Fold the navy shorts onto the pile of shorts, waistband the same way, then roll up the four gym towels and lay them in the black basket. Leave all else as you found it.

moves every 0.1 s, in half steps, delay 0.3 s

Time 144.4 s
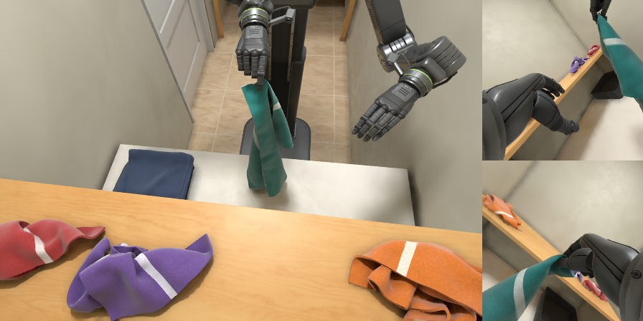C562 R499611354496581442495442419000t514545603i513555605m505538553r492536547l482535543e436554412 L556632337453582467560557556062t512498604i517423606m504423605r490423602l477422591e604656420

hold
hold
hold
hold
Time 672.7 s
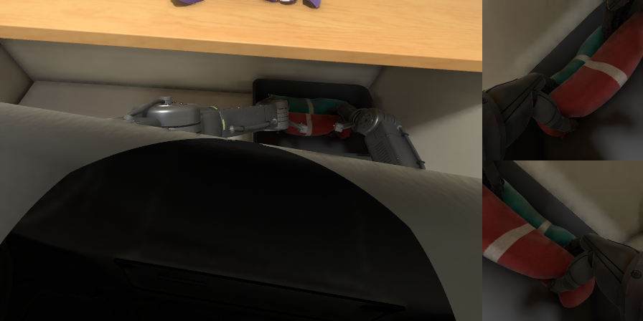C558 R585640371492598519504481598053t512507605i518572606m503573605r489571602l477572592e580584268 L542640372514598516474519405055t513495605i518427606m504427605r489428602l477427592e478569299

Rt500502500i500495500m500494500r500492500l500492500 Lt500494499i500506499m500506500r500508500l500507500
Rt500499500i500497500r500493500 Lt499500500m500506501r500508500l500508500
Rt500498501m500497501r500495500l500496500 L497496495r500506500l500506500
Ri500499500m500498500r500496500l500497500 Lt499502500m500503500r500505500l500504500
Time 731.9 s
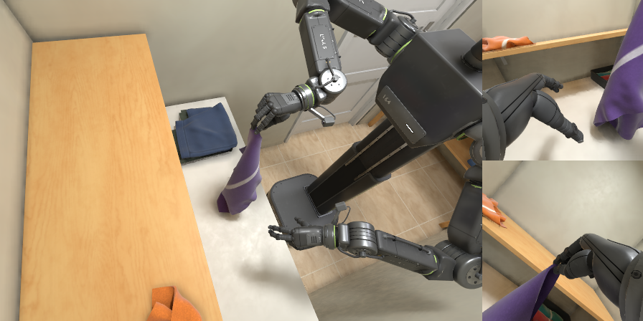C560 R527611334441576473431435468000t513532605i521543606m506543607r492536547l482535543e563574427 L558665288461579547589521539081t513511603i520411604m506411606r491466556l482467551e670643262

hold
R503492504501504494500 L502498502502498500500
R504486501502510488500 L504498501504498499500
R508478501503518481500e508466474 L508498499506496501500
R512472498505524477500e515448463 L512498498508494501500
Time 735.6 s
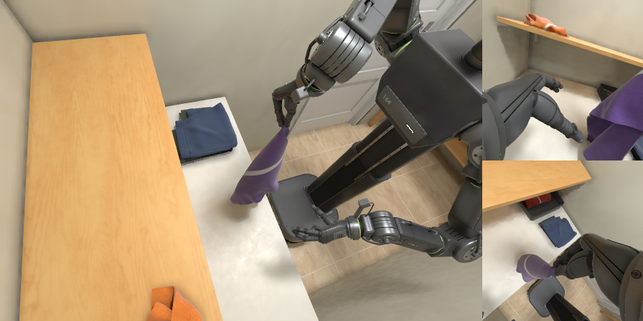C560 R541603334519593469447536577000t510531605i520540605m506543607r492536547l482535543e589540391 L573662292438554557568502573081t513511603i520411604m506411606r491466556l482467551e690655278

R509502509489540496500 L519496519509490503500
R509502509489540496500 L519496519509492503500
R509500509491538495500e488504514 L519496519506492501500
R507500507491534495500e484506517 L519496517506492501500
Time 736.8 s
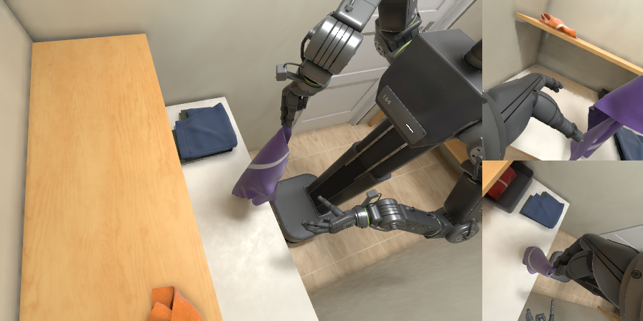C560 R544603335505588452492548587000t509532605i520539605m506542607r492536547l482535543e587539395 L580661298430547554560496580081t513511603i520411604m506411606r491466556l482467551e697660292

hold
hold
L501498506
hold
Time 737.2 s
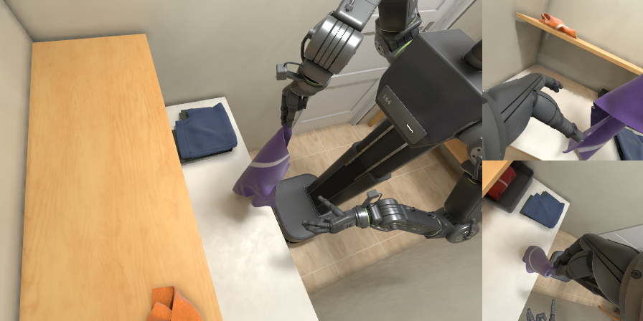C560 R544603335505587452493549587000t509532605i520539605m506542607r492536547l482535543e587539395 L580661298430547554560496580081t513511603i520411604m506411606r491466556l482467551e698660292

hold
L501500504
hold
hold
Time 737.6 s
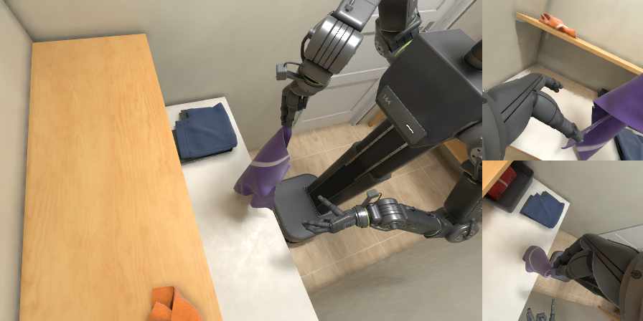C560 R544603335505587452493549587000t509532605i520539605m506542607r492536547l482535543e587539395 L580661298430547554560496580081t513511603i520411604m506411606r491466556l482467551e698660293

hold
hold
hold
hold
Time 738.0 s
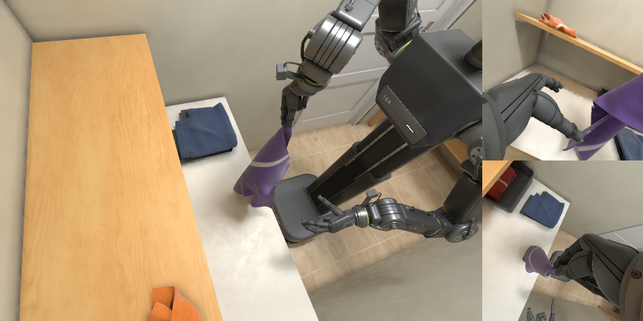C560 R544603335505587452493549587000t509532605i520539605m506542607r492536547l482535543e587539395 L580661298430547554560496580081t513511603i520411604m506411606r491466556l482467551e697660293

hold
hold
hold
hold
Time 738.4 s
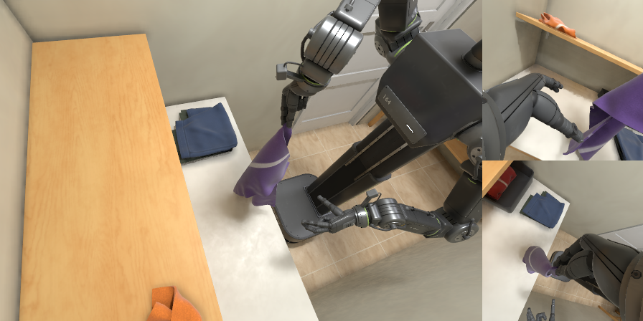C560 R544603335505587452493549587000t509532605i520539605m506542607r492536547l482535543e587539395 L580661298430547554560496580081t513511603i520411604m506411606r491466556l482467551e697660293

hold
hold
hold
hold
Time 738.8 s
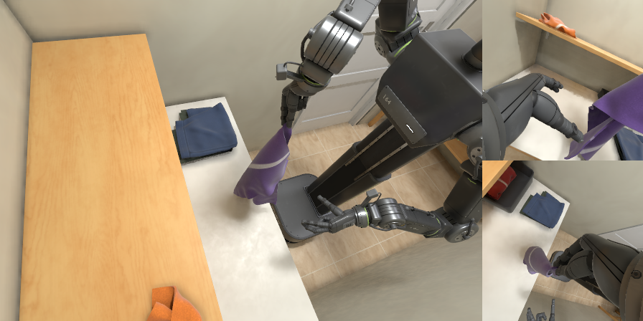C560 R544603335505587452493549587000t509532605i520539605m506542607r492536547l482535543e587539395 L580661298430547554560496580081t513511603i520411604m506411606r491466556l482467551e697660293

hold
hold
hold
hold
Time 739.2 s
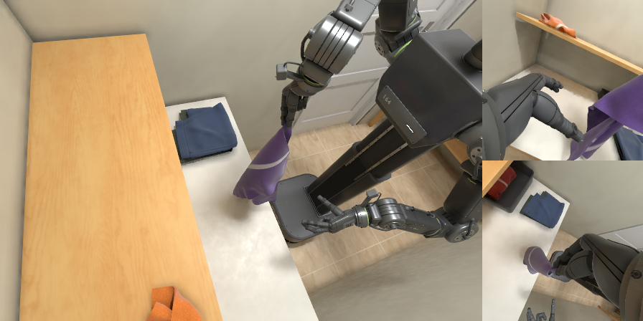C560 R544603335505587452493549587000t509532605i520539605m506542607r492536547l482535543e587539395 L580661298430547554560496580081t513511603i520411604m506411606r491466556l482467551e697660293

hold
hold
hold
hold
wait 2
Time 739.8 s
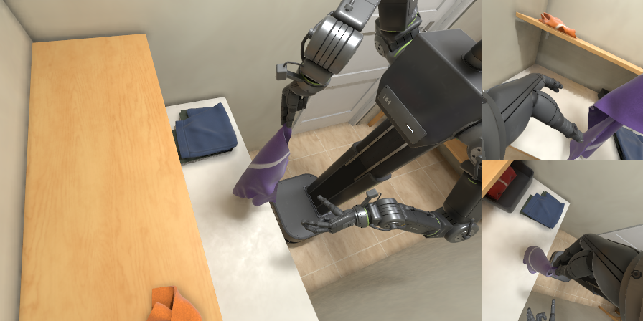C560 R544603335505587452493549587000t509532605i520539605m506542607r492536547l482535543e587539395 L580661298430547554560496580081t513511603i520411604m506411606r491466556l482467551e697660293

hold
hold
hold
hold
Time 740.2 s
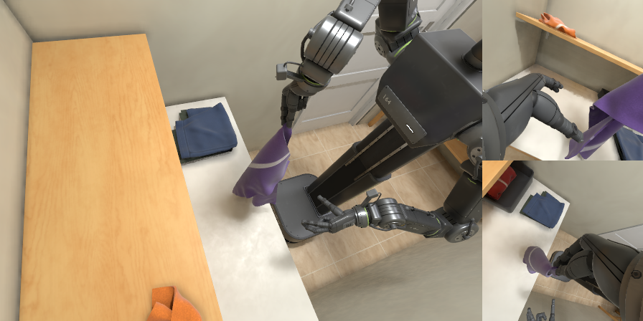C560 R544603335505587452493549587000t509532605i520539605m506542607r492536547l482535543e587539395 L580661298430547554560496580081t513511603i520411604m506411606r491466556l482467551e697660293

hold
hold
hold
hold
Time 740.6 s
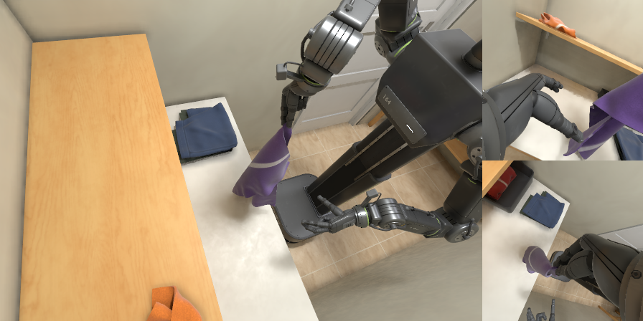C560 R544603335505587452493549587000t509532605i520539605m506542607r492536547l482535543e587539395 L580661298430547554560496580081t513511603i520411604m506411606r491466556l482467551e697660293

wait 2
Le499496490
Le500482460
Le501464427
Le498450405
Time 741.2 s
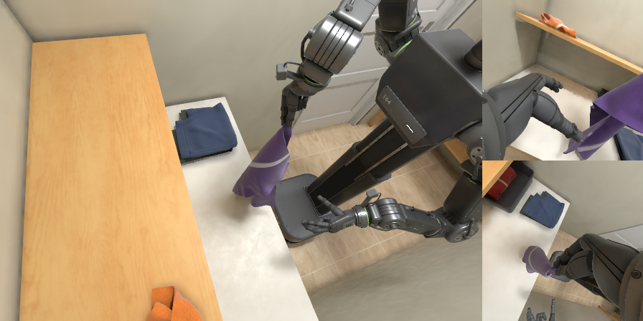C560 R544603335505587452493549587000t509532605i520539605m506542607r492536547l482535543e587539395 L580661298430547554560496580081t513511603i520411604m506411606r491466556l482467551e697660293

L502498502e493440400
Lt500498501i500505501m500502500e488438407
R504500501 L507498505500496502500t500492502i500510501m500508500e493460442
R506500499498502500500 L509496509501490504500t500488502i500513501m500511500e502488488
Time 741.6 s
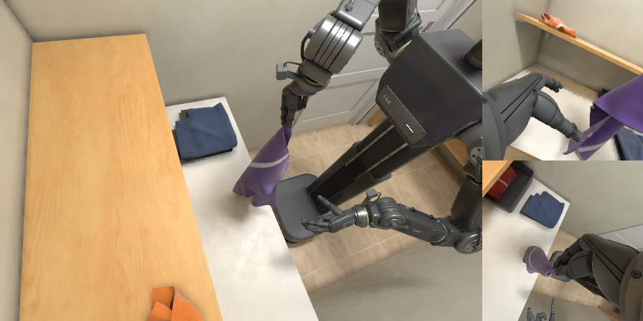C560 R544603335505587452493549587000t509532605i520539605m506542607r492536547l482535543e587539395 L580661298430547554559496580081t513511603i520411604m506411606r491466556l482467551e698656284

R507500495498504500500 L514494514501484506500t500488501i500504500m500511500e513518532
R511498490498506500500e493508495 L519492517501478508500t500494500i500504500m500504500e520536564
R512498488498506500500 L521492519501474510500t500499499m500505500
R512498486496506501500 L521492519504472512500t500498500i500503500
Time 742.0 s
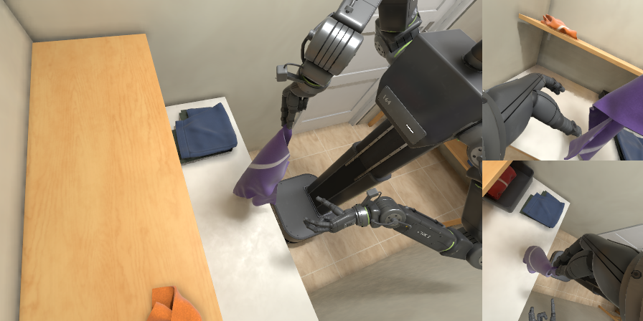C560 R544604334504587451493549587000t509532605i520539605m506542607r492536547l482535543e587539395 L580661299428546552557496582068t513502605i520423606m506420606r491466556l482467551e697649274

R510498486496506501500 L519492517504472512500t500492500i500503500m500505499r500500499l501500499
R510500486496506499500e493508495 L519492517501472510500t500499500i501500500m500501500
R510500486496506499500e493510495 L517492520501472510500t500492500i500504500m500504500
R512500486496506501500e493510497 L515492520501472510500t500502500i500499500m500499501
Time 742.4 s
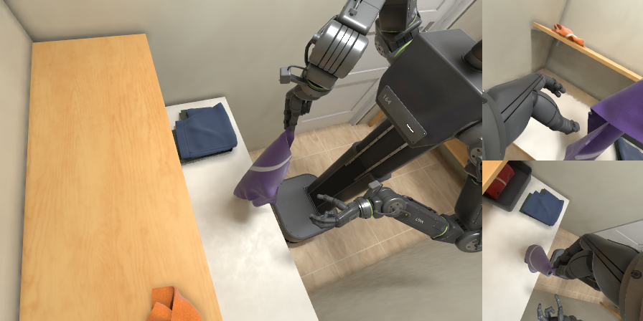C560 R545604332503587450496550587000t509532605i520539605m506542607r492536547l482535543e587540394 L583660301419541542545498589059t513497605i520425606m506426606r491466556l482467551e701655285

R512500486496508501500e495508495 L513492522502472512500i500499500m500499500
R512498486496508501500e495506495 L513492520502472512500
R512498486496506501500e495506495 L513492520501472510500e502510593
R512498486496506501500e495508495 L511494519501472510500e497506573
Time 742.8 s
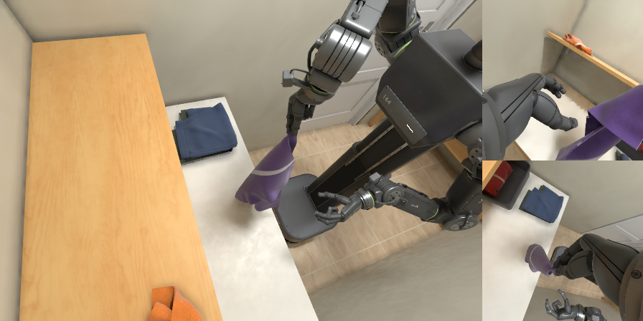C560 R547604329501586449499551586000t509532605i520539605m506542607r492536547l482535543e586541394 L585659303412536530531499595053t513492605i520427606m506427606r491466555l482467550e704661302

R512500486496506501500e495508495 L509494519501472510500e492506556
R512500484496506501500e495508493 L507494519499472510500e489506548
R512500484496506501500e497508492 L507494521499472510500e486506539
R512498486496506501500e497508492 L506494523498472510500e482506531
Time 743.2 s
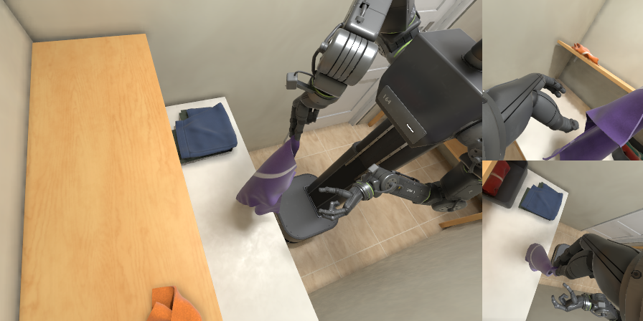C560 R548604326499585447502553585000t508532605i520539605m506542607r492536547l482535543e586542393 L587658305406531516516499599056t513495605i520426606m506426605r491466555l482467550e705663317

R512498486496506499500e497508492 L506492523498472510500e477508524
R512498486496506499500e495508493 L504492524498472510500e472510516
R512500486498506500500e495508493 L502492524499472510500e468512513
R512500486498508500500e495508493 L502494524499472510500e465510521
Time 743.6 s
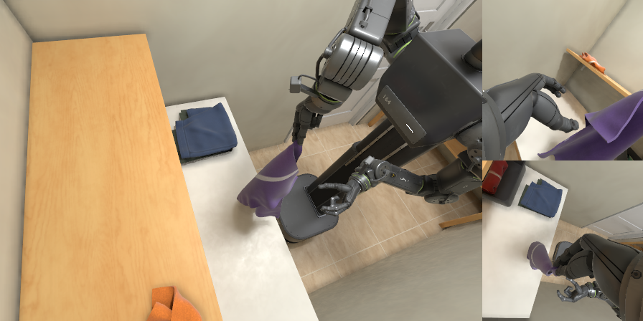C560 R550604323497584446505554584000t508532605i520539605m506542607r492536547l482535543e585543392 L588657308403526501501500600057t513495605i520426606m506426605r491466555l482467550e703664324

R512500484496508501500e497508492 L500494524498472510500
R512498484e497508492 L500494524498472510500
R512498486496506501500e497508492 L498494525499474508500
R510498488e497508492 L497494523499478508500e464504528
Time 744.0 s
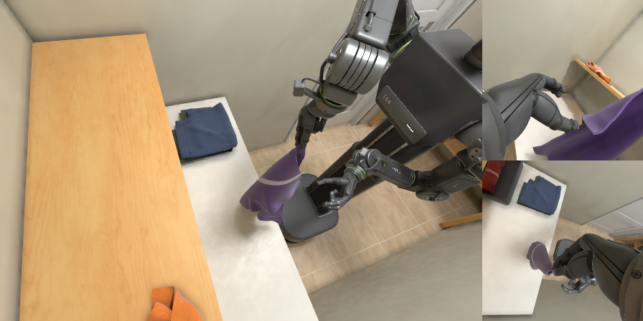C560 R551604320495583445508555583000t508532605i520539605m506542607r492536547l482535543e585544391 L588656311403521485485500599057t513495605i520426606m506426605r491466555l482467550e698665327

R509498493498504500500 L499496518499482506500e467506511
R507498493498504500500 L500496512499486506500e471508496
L501498508e479506495
hold
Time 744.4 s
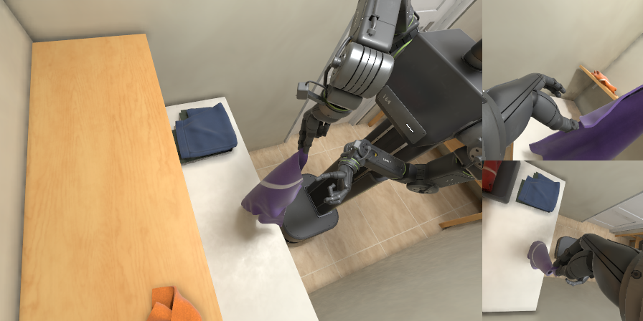C560 R552604318493582444510557582000t508532605i520539604m506542607r492536547l482535543e584545390 L587655314406516471471500596057t513495605i520426606m506426605r491466555l482467550e693666334

hold
L502498502
hold
hold
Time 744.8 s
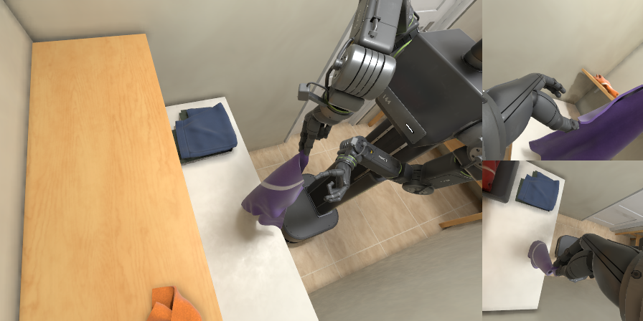C560 R553604317492582443512557581000t508532605i519539604m506542607r492536547l482535543e585545389 L587654315407514467466500594057t513495605i520426606m506426605r491466555l482467550e690667334

hold
hold
R502500500 L502500500
L502500498
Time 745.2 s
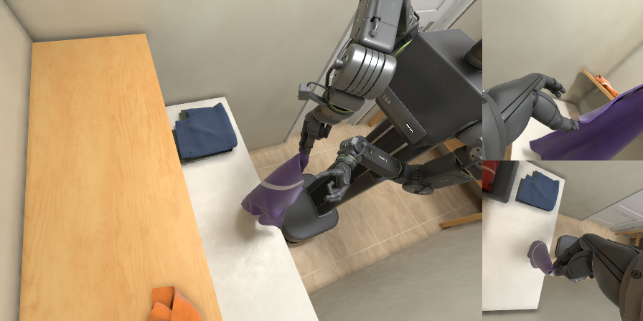C560 R553604317492582443512557581000t508532605i519539604m506542607r492536547l482535543e585545389 L587654315407514467466500594057t513495605i520426606m506426605r491466555l482467550e690667334

hold
L502500500
hold
hold
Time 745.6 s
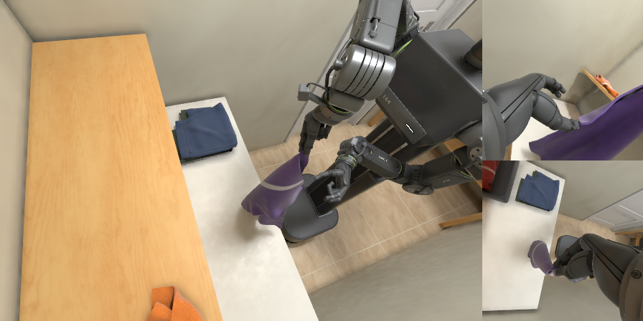C560 R553604317492582443512557581000t508532605i519539604m506542607r492536547l482535543e585545389 L587655315407514467466500594057t513495605i520426606m506426605r491466555l482467550e690667333

hold
hold
hold
hold
hold
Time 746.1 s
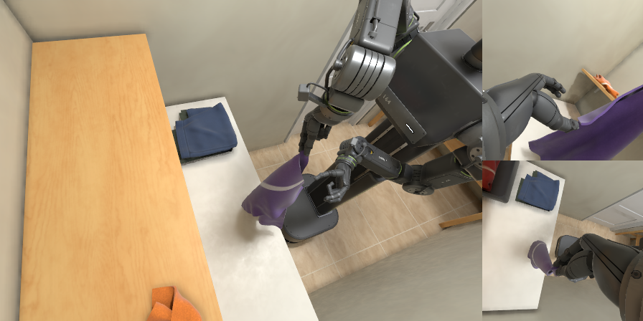C560 R553604317492582443512557581000t508532605i519539604m506542607r492536547l482535543e585545389 L587655315407514467466500594057t513495605i520426606m506426605r491466555l482467550e690667333

hold
L496500503496500499500t500499500i500502500m500503500
L488500504491502497500t500497500i500504500m500504500
L477502506485504494500
L468504505481506493500t500497500i500503500
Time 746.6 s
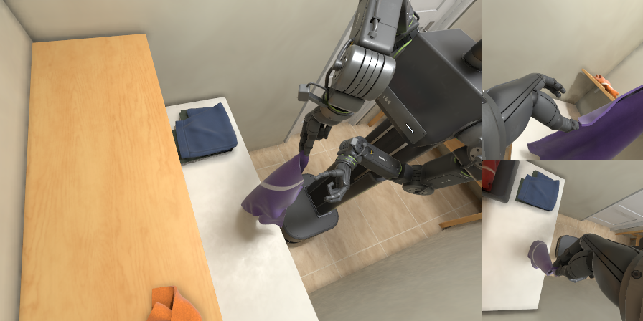C560 R553604317492582443512557581000t508532605i519539604m506542607r492536547l482535543e585545389 L587655315407514467466500594057t513495605i520426606m506426605r491466555l482467550e690667333

L462506502481508493500t500492499i500504500m500505499
L462506500481508493500t499500500i500501500m500501500
L461506496485506496500t500494499i500504499m500503499
R504498501 L463506495490504498500t500503500i500499500m500498501
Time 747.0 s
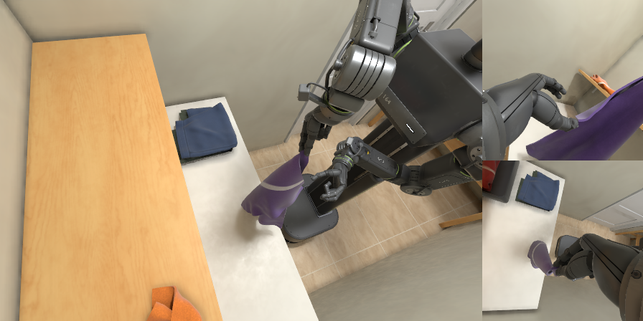C560 R553604317492582443512557581000t508532605i519539604m506542607r492536547l482535543e585545389 L584655315407514467468507594050t513492605i520429606m506430605r491466555l482467550e687668332

L463506493t500502500m500498500
L463504493e459504484
L465504493e459504484
L469504493
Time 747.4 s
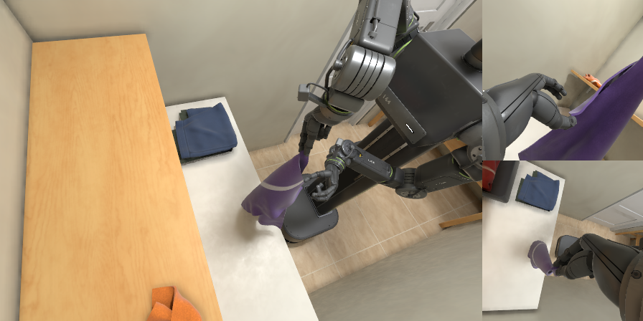C560 R553604317492582443512557581000t508532605i519539604m506542607r492536547l482535543e585545389 L577656315406513469471516594042t513488604i520433605m505433605r491466555l482467550e682669330

L475502494
L483502494
hold
hold
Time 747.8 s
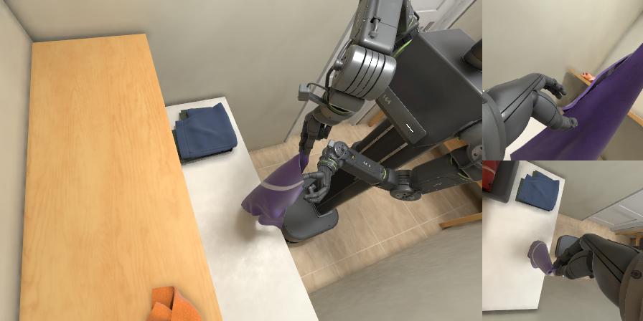C560 R553604317492582443512557581000t508532605i519539604m506542607r492536547l482535543e585545389 L571657314406513469472517594048t513491605i520431606m506430605r491466555l482467550e676670328

hold
hold
Lt500495500i500504500m500505500
L500498500
Lt500495500i500505500m500505500
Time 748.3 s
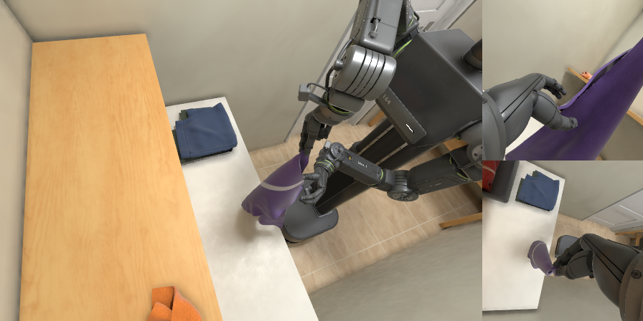C560 R553604317492582443512557581000t508532605i519539604m506542607r492536547l482535543e585545389 L569658313406514469472517594048t513491605i520431606m506430605r491466555l482467550e674670328

Lt500496500i500505500m500505500
Lt500496500i500506500m500505500
Lt500496500i500506500m500505500
Lt500495500i500506500m500505500
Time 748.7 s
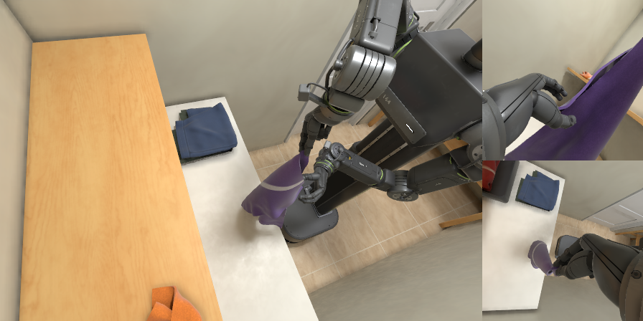C560 R553604317492582443512557581000t508532605i519539604m506542607r492536547l482535543e585545389 L568658313406514469472517594038t513486605i520435606m506436605r491466555l482467550e673670328

Lt500495500i500506500m500505500
Lt500495500i500506500m500505500
Lt500495500i500506500m500505500
Lt500495500i500507500m500505500
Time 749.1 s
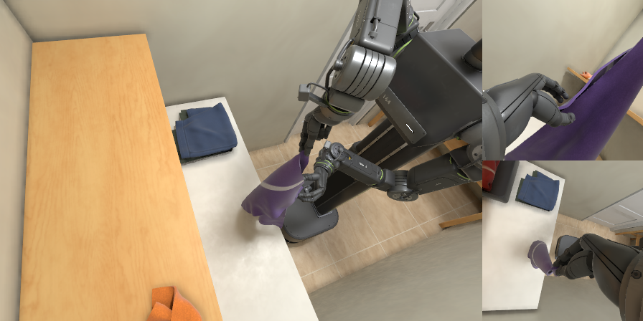C560 R553604317492582443512557581000t508532605i519539604m506542607r492536547l482535543e585545389 L568657313406514469472517594026t513481605i520443606m505442605r491466555l482467550e673670328

Lt500495500i500507500m500505500
Lt500495499i500507499m500505500
Lt500494500i500507499m500505500
Li500506499m500505500
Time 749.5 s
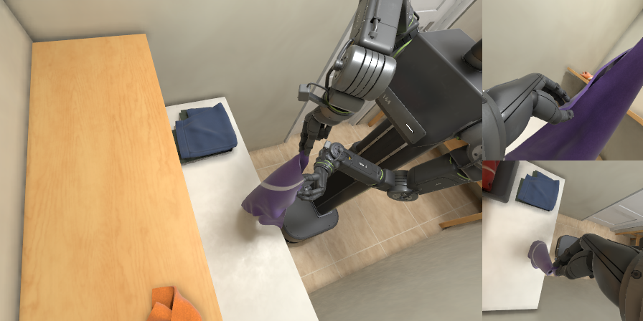C560 R553604317492582443512557581000t508532605i519539604m506542607r492536547l482535543e585545389 L568658313406514469472517594013t513475605i520450606m505448605r491466555l482467550e673670328

Lt500496500i500505499m500505500
L500500500t499494500i499505499m500505500
Lt500493500i499505499m500505500
Lt500492499m500506499
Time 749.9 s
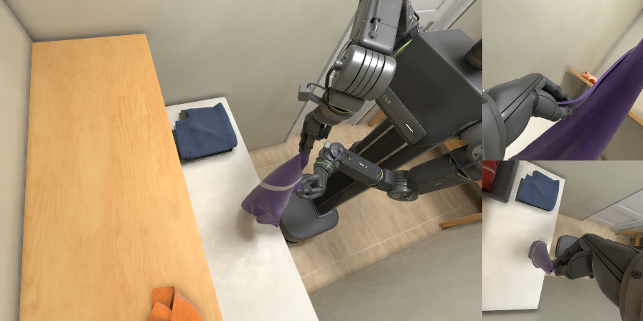C560 R553604317492582443512557581000t508532605i519539604m506542607r492536547l482535543e585545389 L568658313406514469472517594003t513471605i521457606m506454605r491466555l482467550e673670328

L502498500t501487496i497507498m499505498
Lt503471487i494514494m498513492r500500498l500500499
Lt506457474i491521488m497520486l500500498
Lt508454469i490522487m497522484r500500497
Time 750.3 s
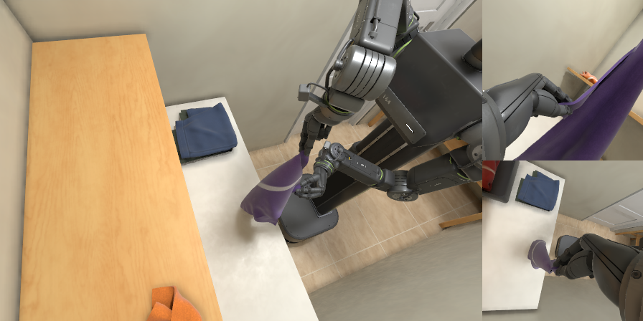C560 R553604317492582443512557581000t508532605i519539604m506542607r492536547l482535543e585545389 L568658312406514469472517594000t512470606i522457606m506457607r491466555l482467550e673670328

Lt508456470l501500498
Li490521488m497521485r500500498l501500498
Lr500500498
Lr500500498l500500498
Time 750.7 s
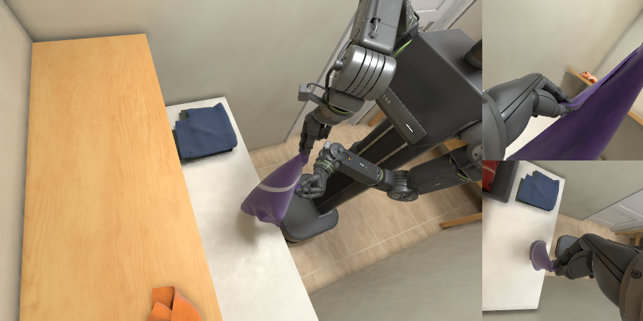C560 R553604317492582443512557581000t508532605i519539604m506542607r492536547l482535543e585545389 L568658312406514469472517594000t511467605i522459605m505458606r491466553l482467548e673670328

Lr500500498
Lr500500498l500500498
Lr500499498
Ll500499498
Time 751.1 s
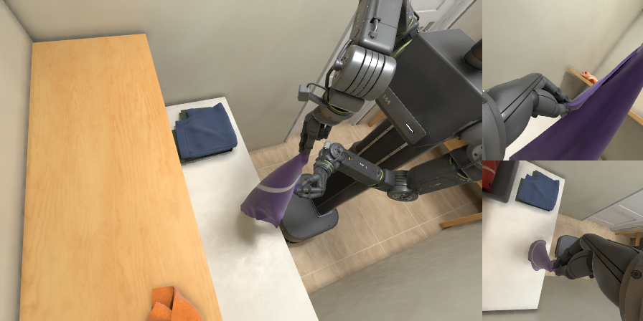C560 R553604317492582443512557581000t508532605i519539604m506542607r492536547l482535543e585545389 L568658312406514469472517594000t511467605i521459605m505459606r492467550l482467546e673670328

hold
Lr500499499
Ll500499499
Lr500499499
Lr500499499
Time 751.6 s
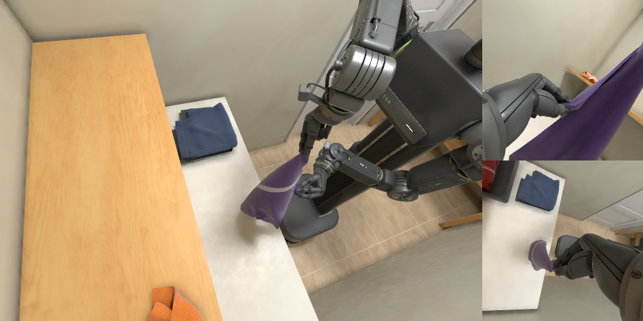C560 R553604317492582443512557581000t508532605i519539604m506542607r492536547l482535543e585545389 L568658312406514469472517594000t511467605i521459605m505459606r492466548l482466543e673670328

hold
hold
hold
hold
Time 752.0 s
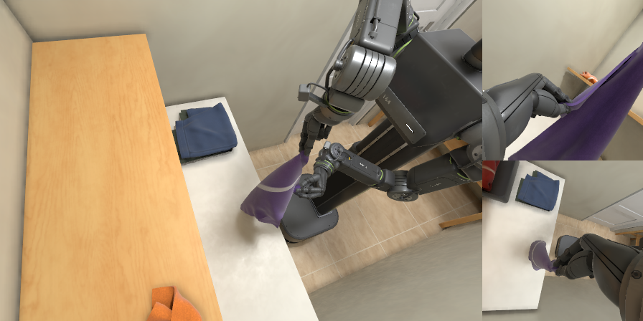C560 R553604317492582443512557581000t508532605i519539604m506542607r492536547l482535543e585545389 L568658312406514469472517594000t511467605i521459605m505459606r492465547l482465542e673670328

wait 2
R499500504502494500500e503500493 L501496496501504496500
R495500507504486501500e510496488 L502492490503508491500
R489500510509476503500e519492481 L501486482504512487500
R488500512511470504500e526490474 L502480475506516483500
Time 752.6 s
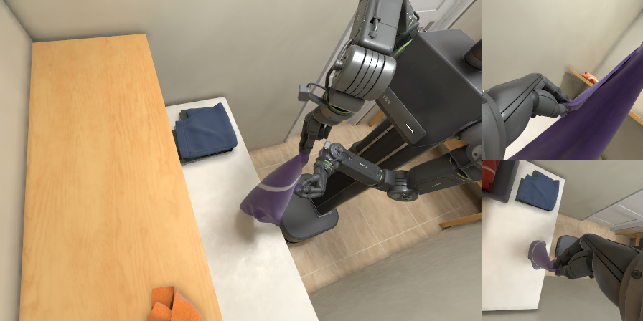C560 R553604317492582443512557581000t508532605i519539604m506542607r492536547l482535543e585545389 L568658312406514469472517594000t511467605i521459605m505459606r492464547l482465542e673670328

R484502515513464504500e532490469 L502476469505518481500
R484502515513462504500e531492467 L502474469505520481500
R482502515515462504500e531496467 L500474470505520481500
R482502515515462504500e526500470 L498474472507520481500
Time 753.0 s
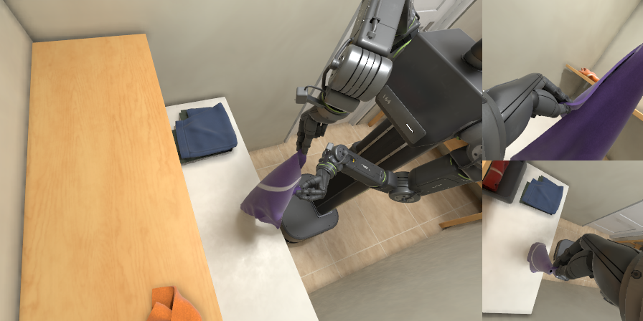C560 R551604318498584446503554584000t508532605i519539604m506542607r492536547l482535543e587544387 L568656310405520475478517596000t511467605i521459605m505459606r492464547l482465542e675670326

R484504517513462506500e517502477 L496474474507520481500
R484504517513462506500e508504487 L496474474507520481500
R486506516513462506500 L494474477505520481500
R484506517513462504500 L493472479505518481500
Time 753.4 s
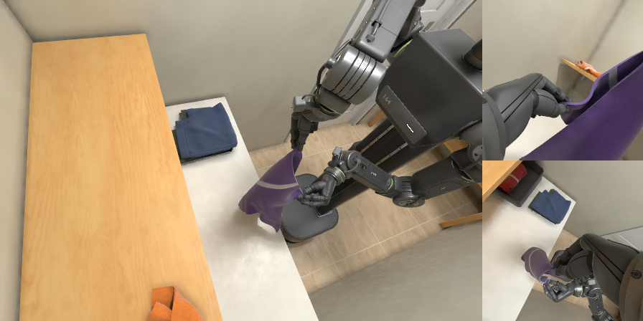C560 R549605320507588453484548586000t509532605i520539605m506542607r492536547l482535543e592543382 L568653305406531486490515598000t511467605i521459605m505459606r492464547l482465542e676670322

R484506517513462504500 L491474481499518480500
R484506515513464504500 L491474481493516483500
R484502515513464508500 L489474481485516484500
R484502513516464510500 L489472481482514485500
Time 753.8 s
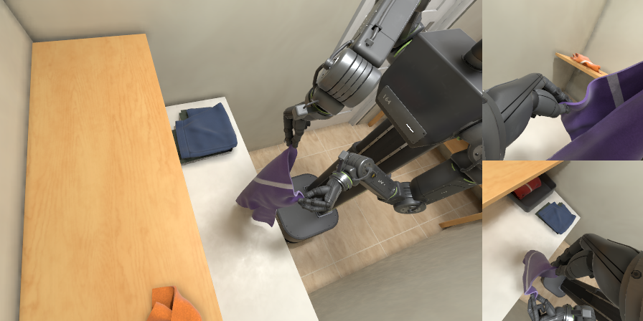C560 R546606323514591462464541584000t509532605i520539605m506542607r492536547l482535543e593543381 L567649301409541498502511599000t511466605i521459605m505459606r492464547l482465542e673670316

R486502512514466514500 L489472483480514485500
R488504512513466516500e495500507 L489472483480514487500
R488504512511466519500e490498516 L487472484478514487500e472490462
R486504512511466521500e485498522 L485472484478514487500e472492476
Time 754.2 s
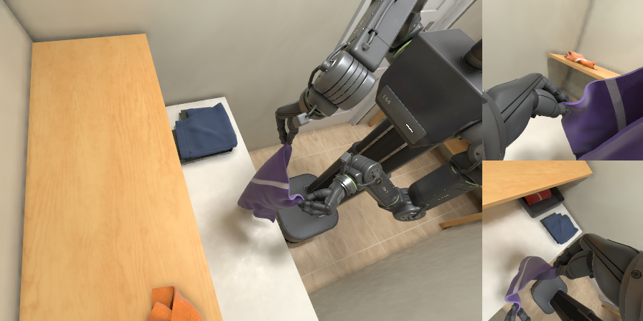C560 R543607325518594472446533578000t509532605i520539605m506542607r492536547l482535543e592544381 L565646298413550503513516598000t511466605i521459605m505459605r492464547l482465542e669669309

R486504514511466521500e485496522 L485472484478514487500e471492480
R486504514509468521500e485496524 L484472486480514487500e470492486
R488506514509468521500e485496524 L484472486480514487500e468492491
R488506514509466521500e483498525 L484472486480514487500e467490485
